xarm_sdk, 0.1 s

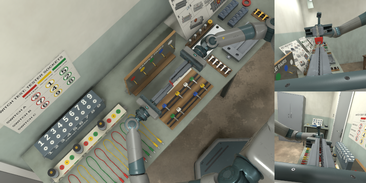R 568 51 354, 1 100 0, 100 -1 0, 6. L 569 74 297, -2 -100 8, -100 2 0, 1. Base. Camera 185 508 1813, 30 -19 -94, -71 -70 -8
right.set_servo_cartesian([568.1, 51.3, 353.6, 171.7, -90.0, 97.9])
right.set_gripper_position(39)
left.set_servo_cartesian([568.8, 73.5, 296.6, 1.9, -85.3, 87.3])
left.set_gripper_position(6)
base.move(0.0, 0.0, 0.0)

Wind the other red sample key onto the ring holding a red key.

right.set_servo_cartesian([568.2, 51.1, 353.5, 3.8, -89.9, 265.8])
right.set_gripper_position(0)
left.set_servo_cartesian([568.5, 68.2, 294.1, -0.1, -67.5, 89.7])
left.set_gripper_position(0)
base.move(0.0, -0.1, 0.0)
